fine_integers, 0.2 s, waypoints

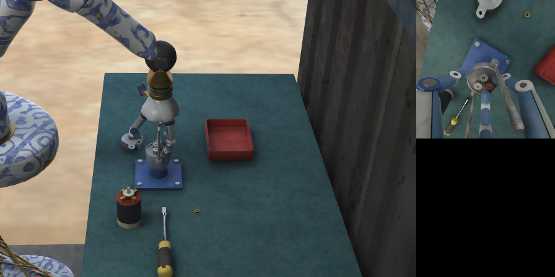R 498 131 102, 0 0 -100, 90 43 0, 46, tips 0 -48 147, 20 12 147, -20 11 147. Base. Camera 1089 -1169 1113, -28 77 -57, 93 36 4
49774,13101,10156,-16783,-26542,-69,4633,0,-4773,14663,1990,1152,14672,-1976,1131,14674,0,0,0

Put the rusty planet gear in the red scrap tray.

49775,13103,10168,-16782,-26541,-70,4093,0,-4762,14665,1599,957,14766,-1585,936,14768,9,6,0
